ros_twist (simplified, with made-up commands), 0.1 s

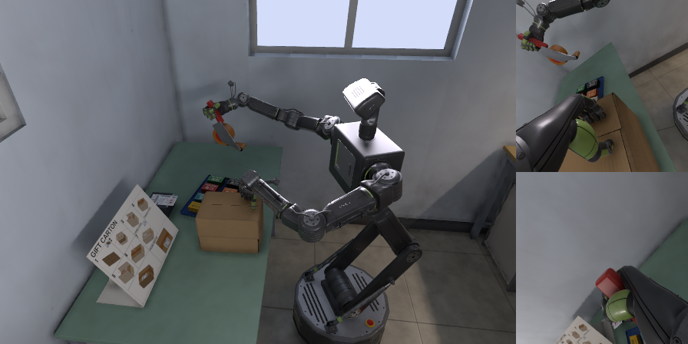R 602 -567 417, 70 71 -3, 67 -67 -31, 0, tips 17 61 100, 20 38 75, 5 33 74, -9 27 72, -19 28 72. L 471 -71 207, 0 -1 -100, 13 99 -1, 43, tips 15 -19 124, 21 -75 125, 4 -79 125, -13 -80 122, -28 -82 109. Base. Camera 712 1085 1177, -18 -80 -57, -97 23 -1

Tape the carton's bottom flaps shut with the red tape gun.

right_twist: {linear: {x: 0.138, y: 0.164, z: 0.074}, angular: {x: -0.07, y: -0.15, z: 0.05}}
right_gripper: {position: 0.000}
right_thumb: {thumb_x: 0.000, thumb_y: 0.000, thumb_z: 0.000}
right_index: {index_x: 0.000, index_y: 0.000, index_z: 0.000}
right_middle: {middle_x: 0.000, middle_y: 0.000, middle_z: 0.000}
right_ring: {ring_x: 0.000, ring_y: 0.000, ring_z: 0.000}
right_little: {little_x: 0.000, little_y: 0.000, little_z: 0.000}
left_twist: {linear: {x: 0.000, y: 0.000, z: 0.000}, angular: {x: 0.00, y: 0.00, z: 0.00}}
left_gripper: {position: 0.048}
left_thumb: {thumb_x: 0.000, thumb_y: 0.000, thumb_z: 0.000}
left_index: {index_x: 0.000, index_y: 0.000, index_z: 0.000}
left_middle: {middle_x: 0.000, middle_y: 0.000, middle_z: 0.000}
left_ring: {ring_x: 0.000, ring_y: 0.000, ring_z: 0.000}
left_little: {little_x: 0.000, little_y: 0.000, little_z: 0.000}
cmd_vel: {linear: {x: 0.000, y: 0.000}, angular: {z: 0.00}}
